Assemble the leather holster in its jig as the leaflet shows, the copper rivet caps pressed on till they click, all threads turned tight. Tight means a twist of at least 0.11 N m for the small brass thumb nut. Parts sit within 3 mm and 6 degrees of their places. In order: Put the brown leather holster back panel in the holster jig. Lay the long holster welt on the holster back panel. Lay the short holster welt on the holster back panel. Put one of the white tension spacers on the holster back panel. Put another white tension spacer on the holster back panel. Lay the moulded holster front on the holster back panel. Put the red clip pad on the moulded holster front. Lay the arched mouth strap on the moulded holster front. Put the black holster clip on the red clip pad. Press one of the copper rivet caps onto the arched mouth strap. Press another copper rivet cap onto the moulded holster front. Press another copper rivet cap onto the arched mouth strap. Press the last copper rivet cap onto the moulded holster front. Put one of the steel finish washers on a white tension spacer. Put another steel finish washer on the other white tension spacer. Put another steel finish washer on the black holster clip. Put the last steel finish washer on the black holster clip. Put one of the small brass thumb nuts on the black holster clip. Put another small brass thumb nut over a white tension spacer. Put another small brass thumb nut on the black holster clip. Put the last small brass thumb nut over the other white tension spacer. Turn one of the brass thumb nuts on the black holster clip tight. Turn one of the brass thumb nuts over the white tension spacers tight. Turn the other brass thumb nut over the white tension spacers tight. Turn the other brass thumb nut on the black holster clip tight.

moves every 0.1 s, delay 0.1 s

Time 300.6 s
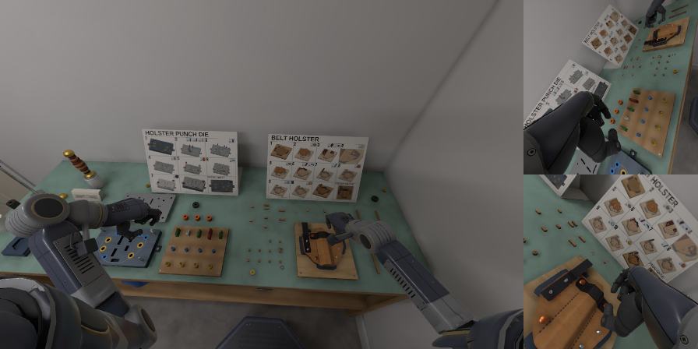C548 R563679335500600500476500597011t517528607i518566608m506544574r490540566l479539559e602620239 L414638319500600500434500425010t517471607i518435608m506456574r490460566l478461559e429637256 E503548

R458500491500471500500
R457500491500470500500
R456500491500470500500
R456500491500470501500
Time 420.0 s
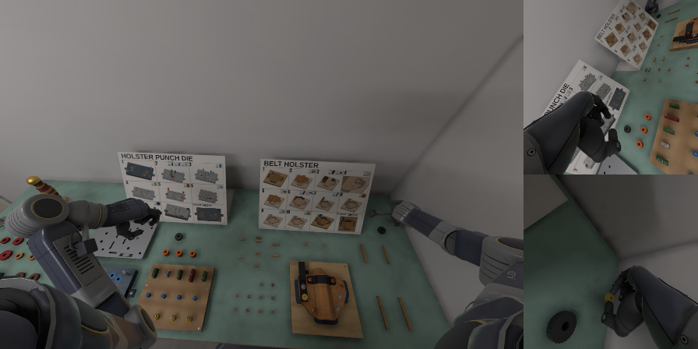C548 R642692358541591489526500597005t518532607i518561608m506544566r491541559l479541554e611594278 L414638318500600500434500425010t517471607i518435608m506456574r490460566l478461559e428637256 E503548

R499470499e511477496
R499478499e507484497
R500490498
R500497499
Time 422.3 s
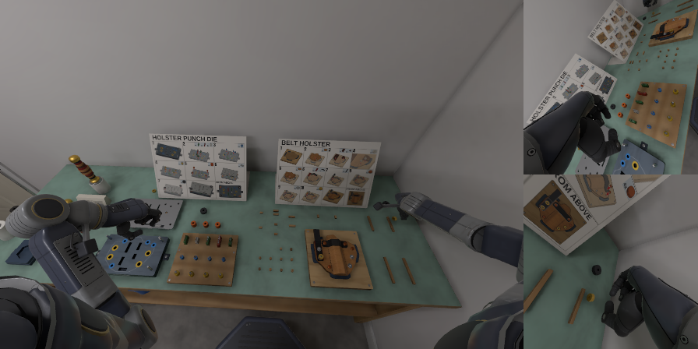C548 R642680358540591489526500597003t518533606i519558607m506544566r491541559l479541554e618585278 L414639319500600500434500425010t517471607i518435608m506456574r490460566l478461559e431637259 E503548

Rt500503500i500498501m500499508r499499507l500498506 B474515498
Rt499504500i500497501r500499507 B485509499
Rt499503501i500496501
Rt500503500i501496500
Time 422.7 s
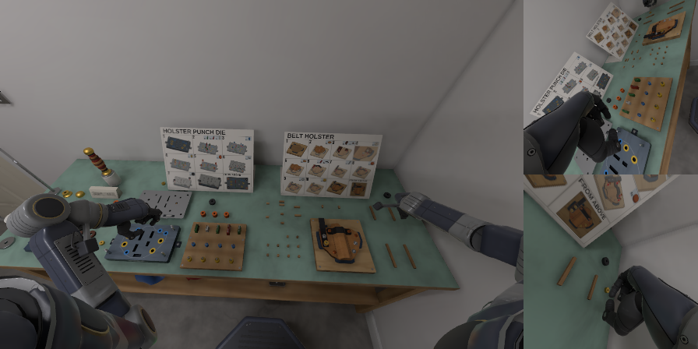C548 R642679359541591490526500597000t517536606i519555608m506543573r490540565l478539559e617585277 L415639319500600501434500425010t517471607i518435608m506456574r490460566l478461559e430637258 E503548

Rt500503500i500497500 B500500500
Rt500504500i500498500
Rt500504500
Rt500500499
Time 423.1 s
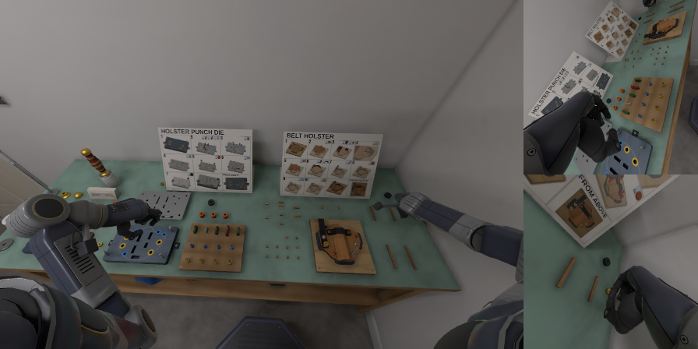C548 R642680357540591489526500597000t517540607i519552608m506543574r490540566l478539560e616585274 L414639318499600500434500425010t517471607i518435608m506456574r490460566l478461559e428637255 E503548

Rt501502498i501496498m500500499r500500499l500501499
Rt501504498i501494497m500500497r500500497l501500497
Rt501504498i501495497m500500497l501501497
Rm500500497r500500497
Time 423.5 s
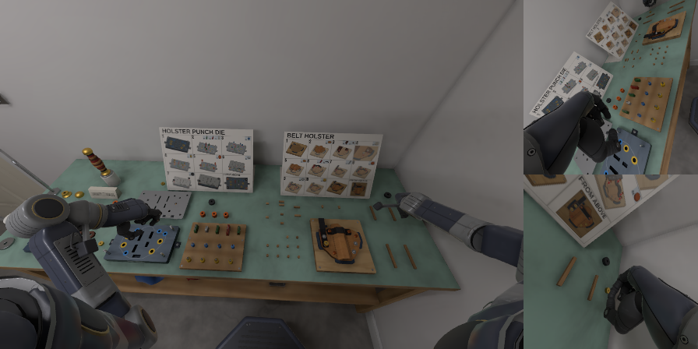C548 R642680358540591489526500597000t517540606i519551608m507543572r490540564l479539558e616585275 L414639318500600500434500425010t517471607i518435608m506456574r490460566l478461559e429637256 E503548

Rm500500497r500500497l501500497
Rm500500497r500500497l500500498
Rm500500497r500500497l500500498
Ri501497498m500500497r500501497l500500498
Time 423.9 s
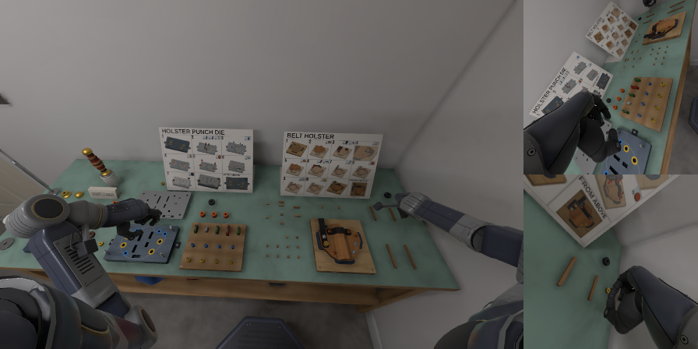C548 R642680358540591489526500597000t517540606i519551608m507543568r491540561l479540555e616585275 L414639318500600500434500425010t517471607i518435608m506456574r490460566l478461559e429637256 E503548

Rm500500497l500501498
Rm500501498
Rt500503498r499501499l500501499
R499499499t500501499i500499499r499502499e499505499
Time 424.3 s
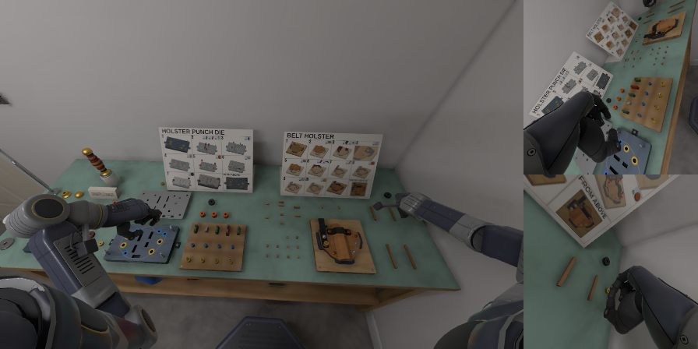C548 R642680358540591489526500597000t518540606i520551608m507544565r491541558l479541553e616585275 L414639318500600500434500425010t517471607i518435608m506456574r490460566l478461559e429637256 E503548

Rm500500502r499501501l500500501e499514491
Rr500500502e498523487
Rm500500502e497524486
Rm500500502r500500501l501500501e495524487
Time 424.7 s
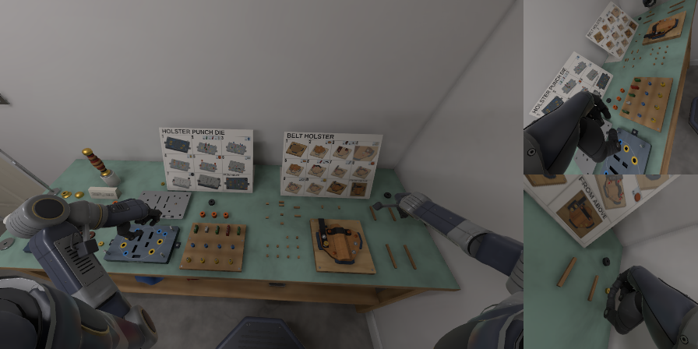C548 R642680358540591489526500597000t517540606i520551608m507544566r490542559l478541554e616591271 L414639318500600500434500425010t517471607i518435608m506456574r490460566l478461559e429637256 E503548

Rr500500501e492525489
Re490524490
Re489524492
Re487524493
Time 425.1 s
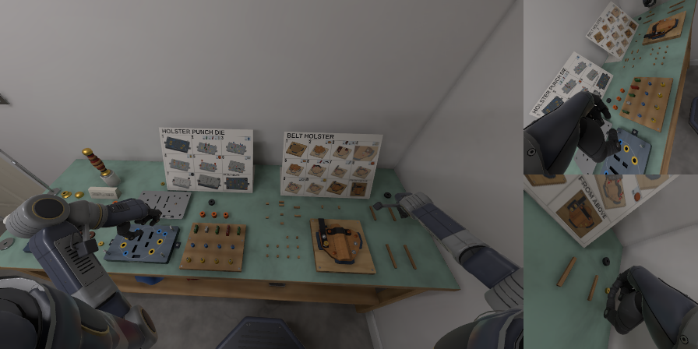C548 R642680358540591489526500597000t517540606i520551608m507544568r490542560l479541554e613601266 L414639318500600500434500425010t517471607i518435608m506456574r490460566l478461559e429637256 E503548

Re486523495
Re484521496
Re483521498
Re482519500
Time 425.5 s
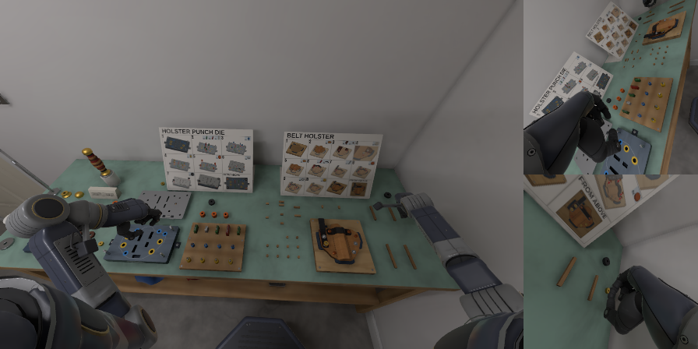C548 R642680358540591489526500597000t517540606i520551608m507544568r490542560l479541554e607611263 L414639318500600500434500425010t517471607i518435608m506456574r490460566l478461559e429637256 E503548

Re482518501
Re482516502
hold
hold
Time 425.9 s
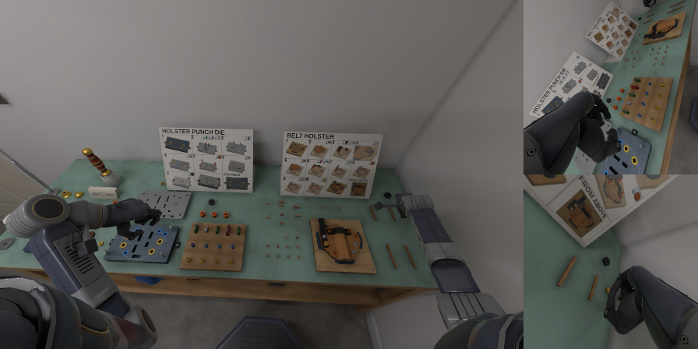C548 R642680358540591489526500597000t517540606i520551608m507544568r490542560l479541554e599619262 L414639318500600500434500425010t517471607i518435608m506456574r490460566l478461559e429637256 E503548

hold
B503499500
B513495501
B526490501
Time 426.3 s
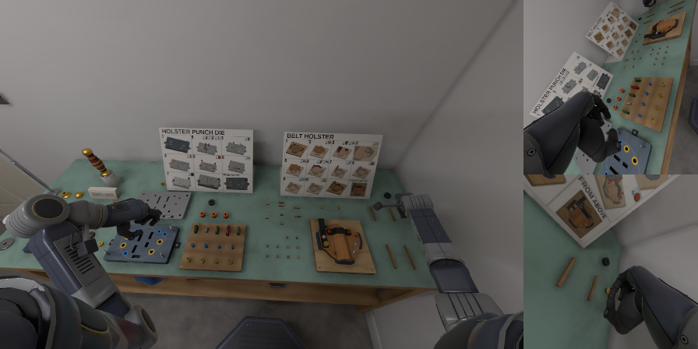C548 R642680358541591489526500597000t517540606i520551608m507544568r490542560l479541554e599620263 L414639319500600501434500425010t517471607i518435608m506456574r490460566l478461559e429637256 E503548

B536487502
B542485502
B542485502
B536487502
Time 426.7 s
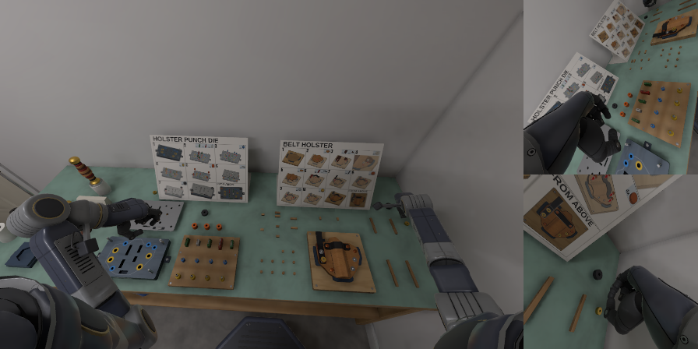C548 R642680358540591489526500597000t517540606i520551608m507544568r490542560l479541554e598620260 L414639319500600500434500425010t517471607i518435608m506456574r490460566l478461559e428637253 E503548

B526491502
B513495501
hold
hold
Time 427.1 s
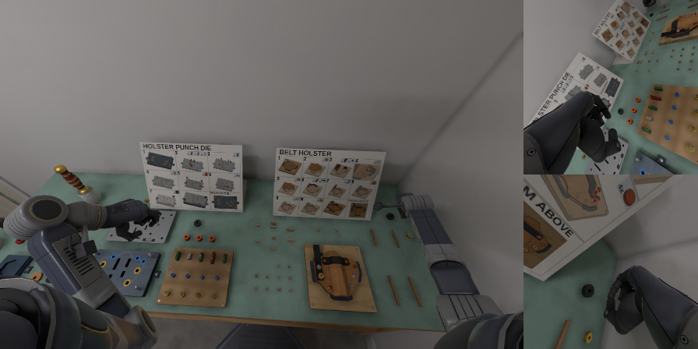C549 R641680356540591489526500597000t517540606i520551608m507544568r490542560l479541554e598620260 L414639317499600500434500425010t517471607i518435608m506456574r490460566l478461559e428637254 E503548

Ri500498499
hold
hold
hold
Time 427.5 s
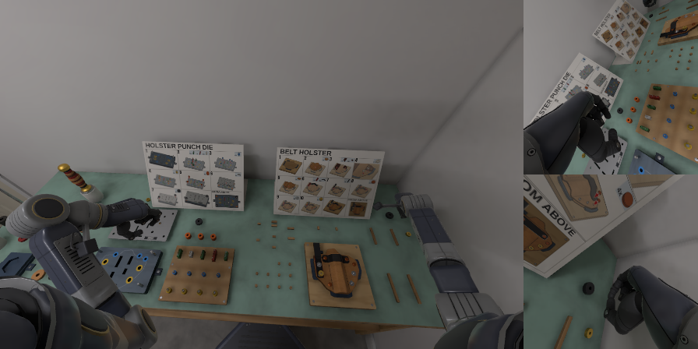C548 R642680358540591489526500597000t517540606i519551608m507544568r490542560l479541554e599620263 L414639319500600500434500425010t517471607i518435608m506456574r490460566l478461559e429637256 E503548

hold
hold
hold
R505499488501497504500
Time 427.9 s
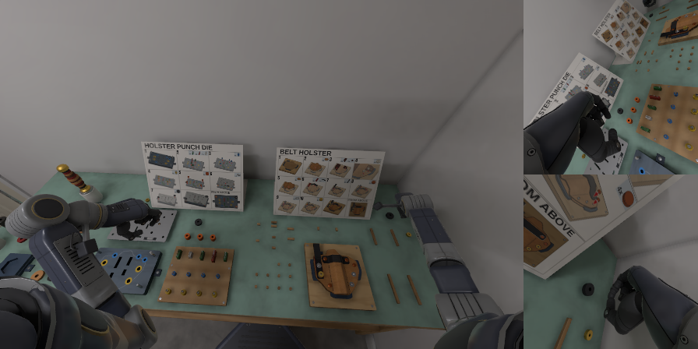C548 R642680358540591489526500597000t517540606i519551608m507544568r490542560l479541554e599620262 L414639318500600500434500425010t517471607i518435608m506456574r490460566l478461559e429637256 E503548

R510499478502494509500t500499500i500501500m500500501r500500501l501499501
R514499469502492511500t500493501i499509500m500499503r500500502l501499502
R516499466502491513500t500488501i498516500m500499504l500499504
R517499472502490514500t500488500i498516500m500499504r500500502l500499504
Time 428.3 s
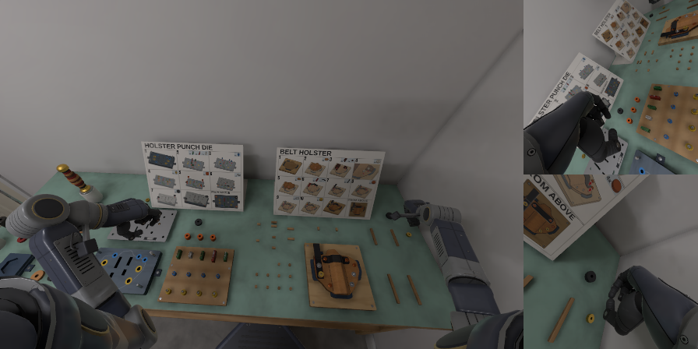C548 R646680348529596495516501599000t517536606i519557608m507543570r490541562l479540556e601620254 L414639318500600500434500425010t517471607i518435608m506456574r490460566l478461559e429637256 E503548

R517498482502490513500t500491500m499500504r500500502l500500502
R510498491501494508500t500496500i499503500r500500502l500500501
R502498498501498503500t500499500m500501501r500500502l500500501
hold
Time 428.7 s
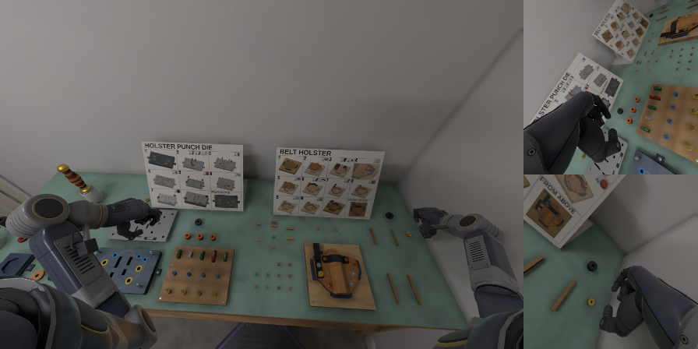C548 R651680342514599499505500600016t517525606i517569608m506543574r490541564l479539559e605617251 L414639319500600500434500425010t517471607i518435608m506456574r490460566l478461559e428637256 E503548

R499499499500500500500r500499501
Rr500499501
hold
hold
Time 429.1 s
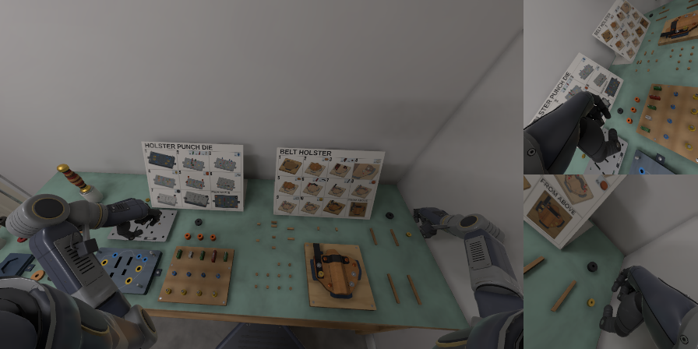C548 R651680342514599499505500600016t517525606i517569608m506544574r490541566l479539560e605617251 L414639318500600500434500425010t517471607i518435608m506456574r490460566l478461559e429637256 E503548

R495499501500512501500
R490499503500524503500
R489499503501528503500
R491498502502528503500
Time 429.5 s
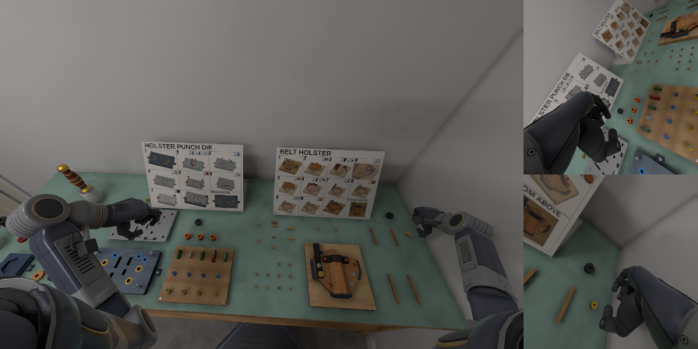C548 R649680342511599496528500596016t517525606i517569608m506544574r490540566l479539560e603619250 L414639318500600500434500425010t517471607i518435608m506456574r490460566l478461559e429637256 E503548

R494499501502529503500e491508504
R497500500502529503500e492506507
R500499499502529502500
R502499497502529502500
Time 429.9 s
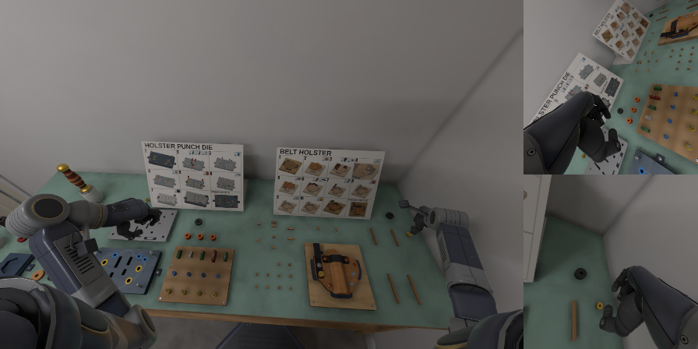C548 R647680343504600496566500575016t517525606i517569608m506544574r490540566l479539560e599623251 L414639318500600500434500425010t517471607i518435608m506456574r490460566l478461559e429637256 E503548

R504499496503528502500
R505499495502528501500
R506500494502528501500
R506499495502526501500
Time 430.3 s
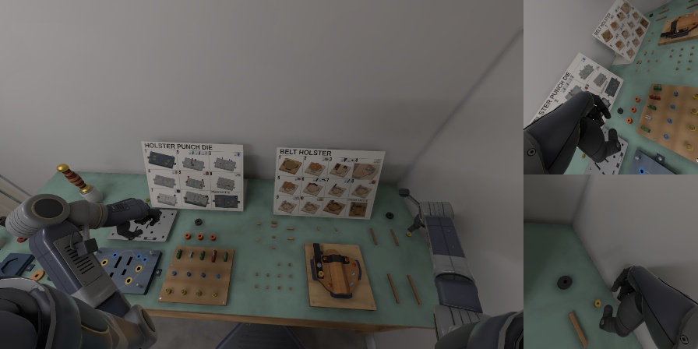C548 R648680342501600499592500540016t517525606i517569608m506544574r490540566l479539560e596624257 L414639318500600500434500425010t517471607i518435608m506456574r490460566l478461559e429637256 E503548

R503499497501516500500
R501499498
R500499498500501500500
Re503497500
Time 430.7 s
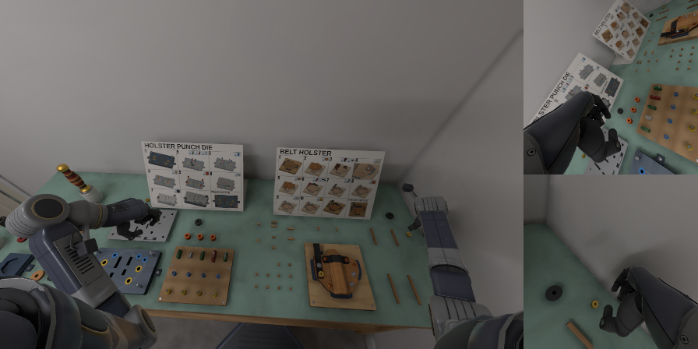C548 R650680340500600500598500521016t517525606i517569608m506544574r490540566l479539560e595623261 L414639318500600500434500425010t517471607i518435608m506456574r490460566l478461559e429637256 E503548

hold
hold
hold
hold
R499511500
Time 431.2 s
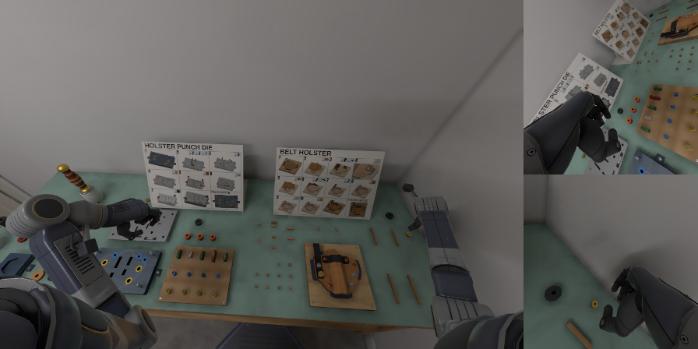C548 R650680340500600500598500520016t517525606i517569608m506544574r490540566l479539560e596623261 L414639318500600500434500425010t517471607i518435608m506456574r490460566l478461559e429637256 E503548

R500522500
R500528500
R500528500
R499524499
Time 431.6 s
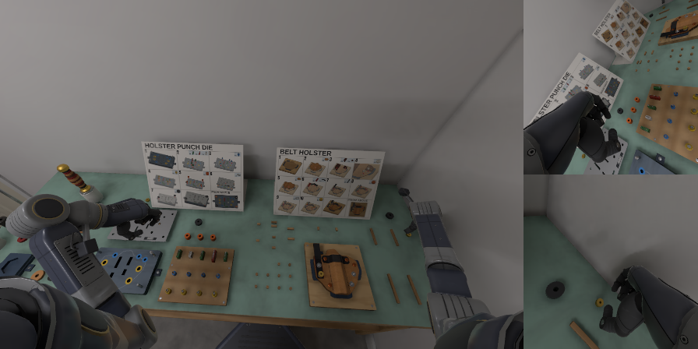C548 R650688341500600500598500521016t517525606i517569608m506544574r490540566l479539560e595623263 L414639318500600500434500425010t517471607i518435608m506456574r490460566l478461559e429637256 E503548

R499517499
R500511499
R500507499
hold
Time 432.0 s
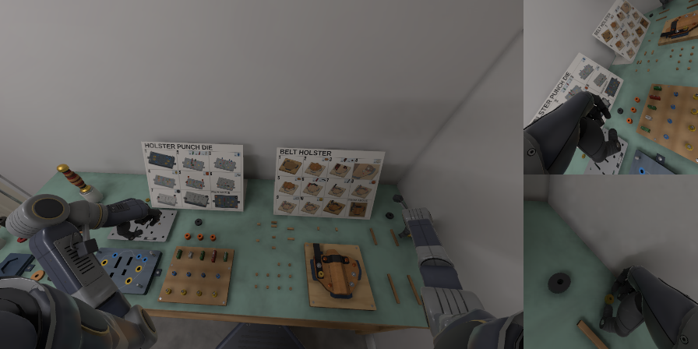C548 R650697341500600500598500521016t517525606i517569608m506544574r490540566l479539560e593623266 L414639318500600500434500425010t517471607i518435608m506456574r490460566l478461559e429637256 E503548

R499500499
Rt500504500i500496500
Rt500505500i500495500
Ri500495500
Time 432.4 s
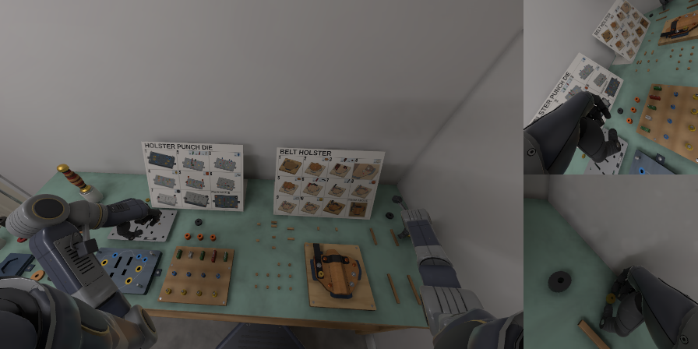C548 R650698341500600500598500521015t517526606i517568608m506544574r490540566l479539560e593623266 L414639318500600500434500425010t517471607i518435608m506456574r490460566l478461559e429637256 E503548

Ri501495500
Rt500501500i501495500
Rt500502500i501495500
Rt500499500i500499500
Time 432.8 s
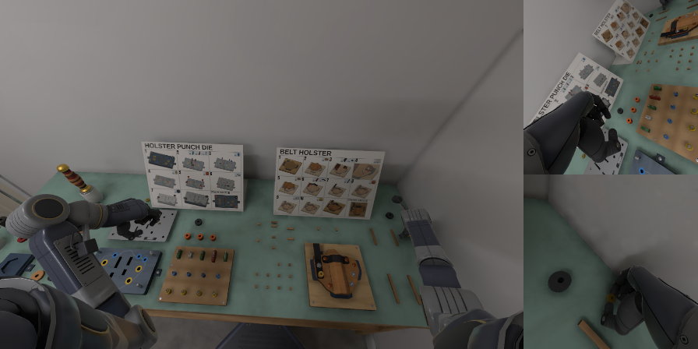C548 R650698341500600500598500521007t517530606i518562608m506544574r490540566l479539560e593623266 L414639318500600500434500425010t517471607i518435608m506456574r490460566l478461559e429637256 E503548

Rt500501499i500498498m500500499r500500499l500500499
Rt501504498i501496497m500500497r500500497l501500497
Rt501506497i501495497
Rm500500497r500500497l501501497
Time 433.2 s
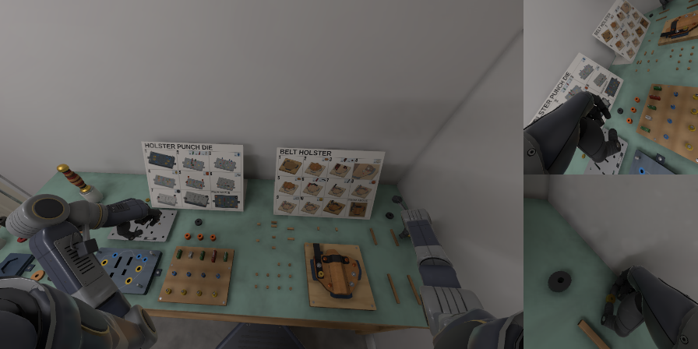C548 R650698341500600500598500521006t517531606i518560607m506544573r490540565l479539559e593623266 L414639318500600500434500425010t517471607i518435608m506456574r490460566l478461559e429637256 E503548

Rt500505498i501493497m500500497r500500497l501500497
Rm500500497l500500498
Rm500500497r500500497l500500498
Rm500500497l500500498
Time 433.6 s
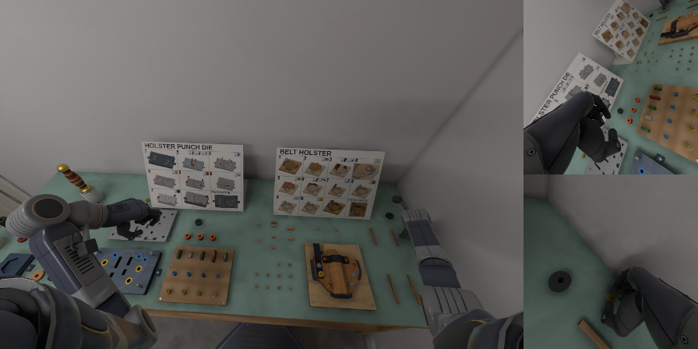C548 R650698341500600500598500521005t518532606i518561608m507544569r490540561l479539555e593623266 L414639318500600500434500425010t517471607i518435608m506456574r490460566l478461559e429637256 E503548

R500496499m500500497r500501497l500501498
R500492499
R500489499m500500497l500501498
R499487499m500501498r499501499
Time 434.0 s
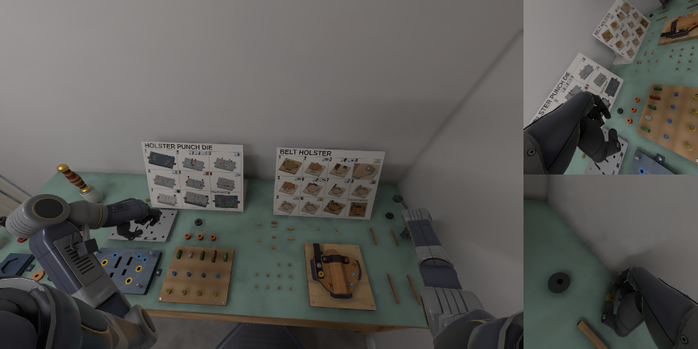C548 R650696341500600500598500521005t518532606i518561608m507544565r490541558l479540553e593623265 L414639318500600500434500425010t517471607i518435608m506456574r490460566l478461559e429637256 E503548

R499479499
R499471499e506499493
R500468499m500500499r500501499l500501500
R500471499
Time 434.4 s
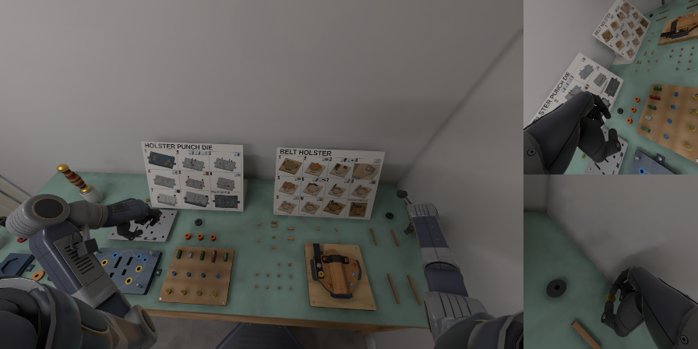C548 R650688341500600500598500521005t518532606i518561608m507545563r490542557l478541551e595623262 L414639318500600500434500425010t517471607i518435608m506456574r490460566l478461559e429637256 E503548

R500483499
hold
R499499500
hold
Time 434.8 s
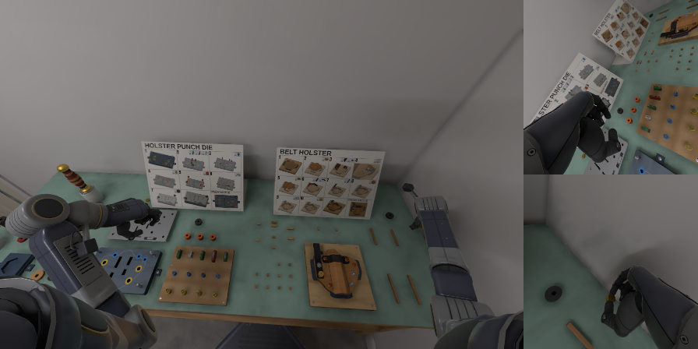C548 R650680341500600500598500521005t518532606i518561608m507545563r490543556l478542551e596623261 L414639318500600500434500425010t517471607i518435608m506456574r490460566l478461559e429637256 E503548

hold
hold
R491499495500486500500
R483499491500472500500
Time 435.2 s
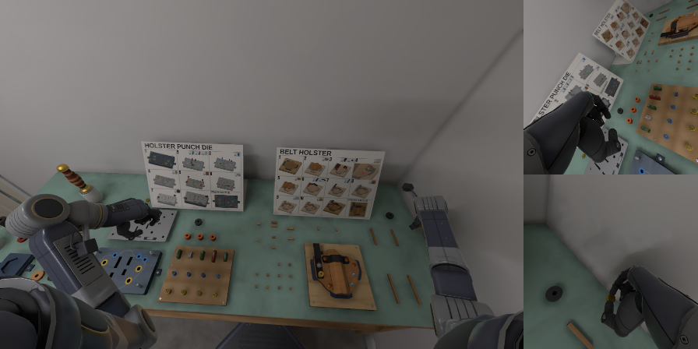C548 R649680341500600500597500524005t518532606i518561608m507545563r490543556l478542551e596623261 L414639318500600500434500425010t517471607i518435608m506456574r490460566l478461559e429637256 E503548

R480499489500468500500e492512466
R480499489500468500500e494508469
R480500489500468500500e493506473
R479500489500469500500e494504476
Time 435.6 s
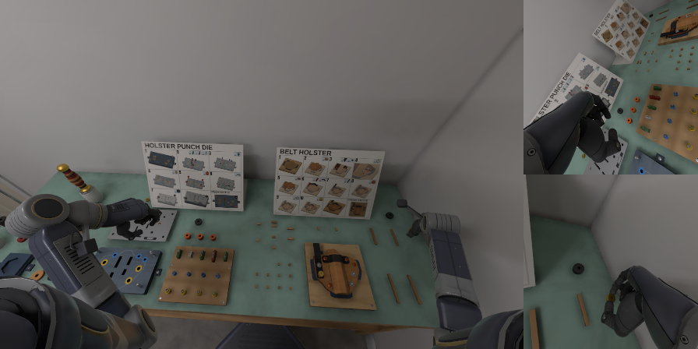C548 R641680337500600500575500566005t518532606i518561608m507545563r490543556l478542551e592628247 L414639318500600500434500425010t517471607i518435608m506456574r490460566l478461559e429637256 E503548

R477500488500469500500e497501477
R476499487500467501500
R477499487500467501500
R477500487500467501500
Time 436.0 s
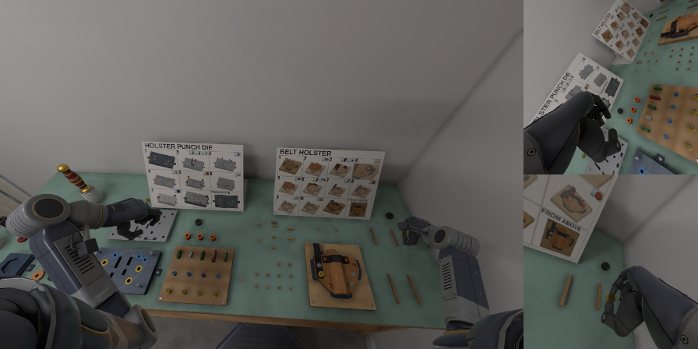C548 R631680332501600500534500594005t518532606i518561608m507545563r490543556l478542551e590629237 L414639319500600500434500425010t517471607i518435608m506456574r490460566l478461559e429637256 E503548

R477500486500467501500
R477500486500467500500
R477500486500467500500
R476500485499467501500e513491498
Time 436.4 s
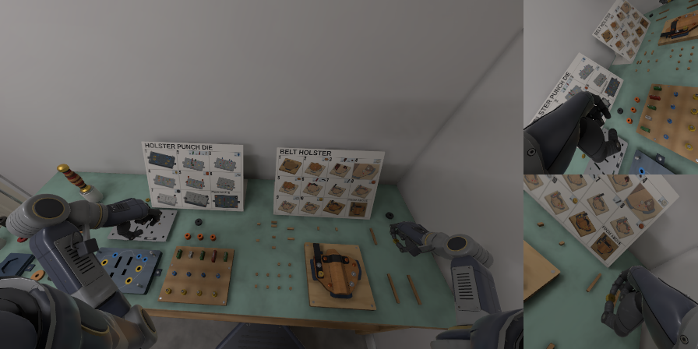C548 R620680326501600501485499599005t518532606i518561608m507545563r490543556l478542551e592627232 L414639319500600500434500425010t517471607i518435608m506456574r490460566l478461559e429637256 E503548

R476500485499466501500e515490501
R476500485499467500500e513491504
R476500485499467500500
R476499485499467501500
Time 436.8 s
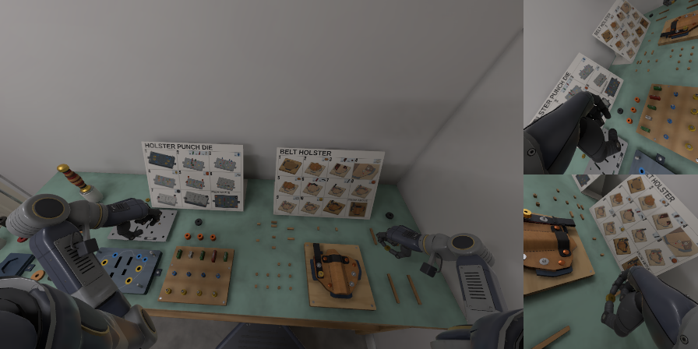C548 R610680320501600501439500579005t518532606i518561608m507545563r490543556l478542551e597624231 L414639319500600500434500425010t517471607i518435608m506456574r490460566l478461559e429637256 E503548

R476499485499467501500
R476500485499467500500
R475500485500467500500e511492511
R475500485500467500500e511492511
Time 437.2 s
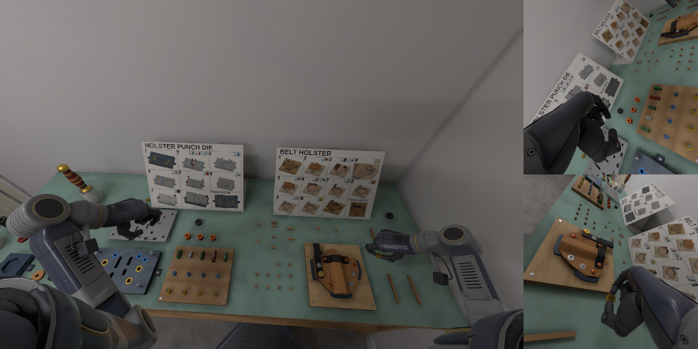C548 R599680314501600500408500539005t518532606i518561608m507545563r490543556l478542551e601621235 L414639319500600500434500425010t517471607i518435608m506456574r490460566l478461559e429637256 E503548

R476499485499467500500e509493513
R475499486499468500500e507494515
R475499486499468500500e507494515
R476500486500468501500e506495515
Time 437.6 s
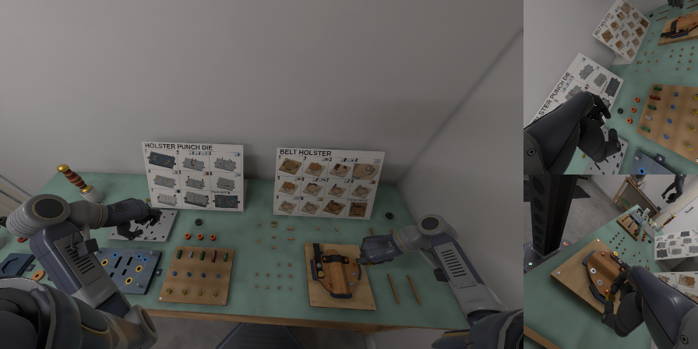C548 R588680308501600500401501489005t518532606i518561608m507545563r490543556l478542551e605618239 L414639319500600500434500425010t517471607i518435608m506456574r490460566l478461559e429637256 E503548

R479504487500470501500
R482508490500473500500t498504498i501492496
R488513493500484500500
R494517496
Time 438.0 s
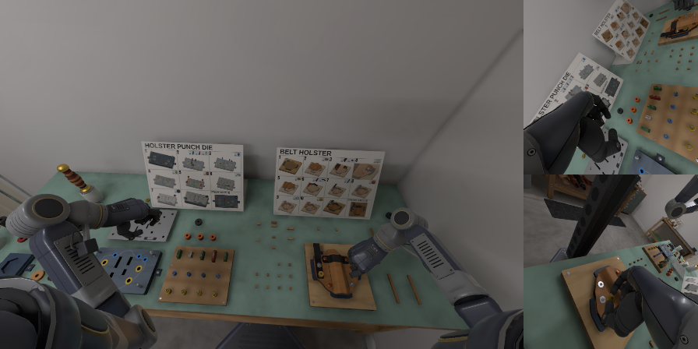C548 R579683303500600501415500448005t517533606i518561608m507545563r490543556l478542551e606617246 L414639318500600500434500425010t517471607i518435608m506456574r490460566l478461559e429637256 E503548

R498512497499500500500
hold
hold
hold
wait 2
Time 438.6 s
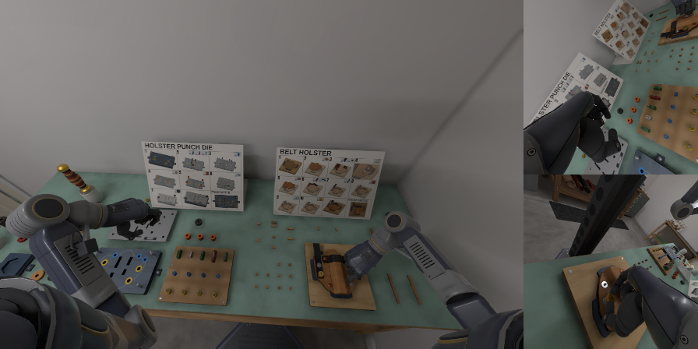C548 R578687302500600500415500447005t516533606i518561608m507545563r490543556l478542551e605618247 L414639318500600500434500425010t517471607i518435608m506456574r490460566l478461559e429637256 E503548

hold
R500500500
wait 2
Rt501503498
hold
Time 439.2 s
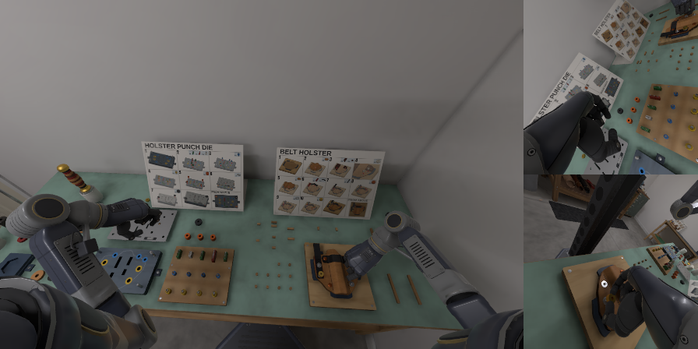C548 R578687302500600500415500447005t517533606i518561608m507545563r490543556l478542551e605618247 L414639318500600500434500425010t517471607i518435608m506456574r490460566l478461559e429637256 E503548

hold
R501500499
hold
R500501500
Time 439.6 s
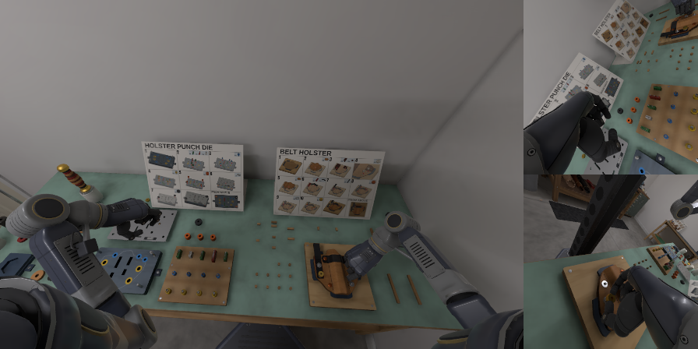C548 R579687302500600500415500447005t518532606i518560608m507545563r490543556l478542551e605618247 L414639318500600500434500425010t517471607i518435608m506456574r490460566l478461559e429637256 E503548

R500502500
R500503499
R500503499
R499503499
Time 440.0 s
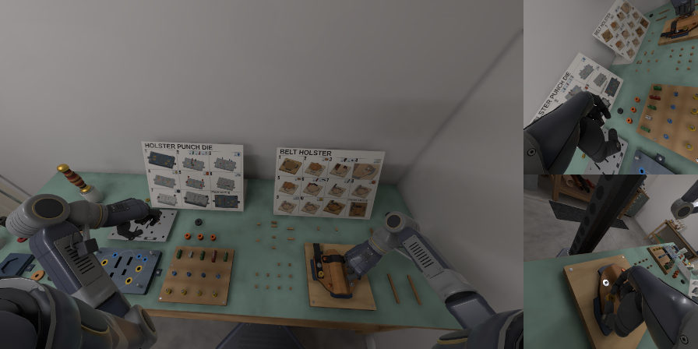C548 R579688302500600499415500447005t518532606i518560608m507545563r490543556l478542551e605618247 L414639318500600500434500425010t517471607i518435608m506456574r490460566l478461559e429637256 E503548

R500504499501501500500
R500503499501507500500
R500503499500514500500
R500503499500517500500
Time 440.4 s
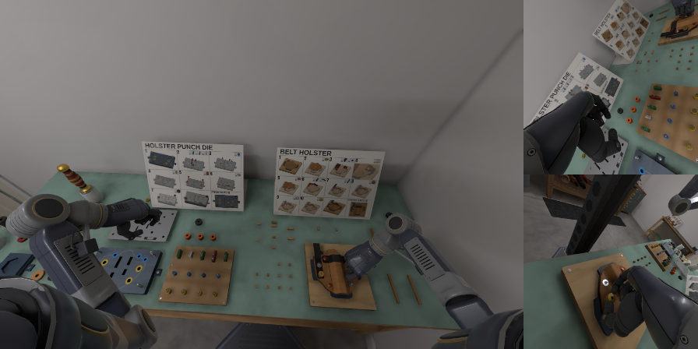C548 R579688303500600500411500454005t518532606i518560607m507545563r490543556l478542551e604619246 L414639319500600500434500425010t517471607i518435608m506456574r490460566l478461559e429637256 E503548

R500502499500517500500e495505485
R501500500500517500500
R500499499500517500500
R500499499500517500500
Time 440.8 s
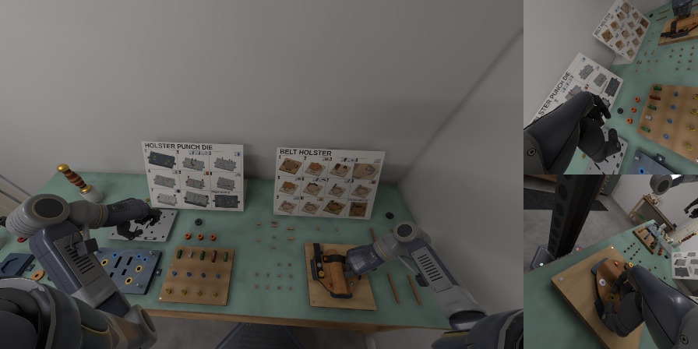C548 R579689303500600500402500479004t518533606i518560608m507545563r490543556l478542551e601621240 L414639318500600500434500425010t517471607i518435608m506456574r490460566l478461559e429637256 E503548

R500499499501515499500
R500499499501509500500
R500500499500503500500
hold
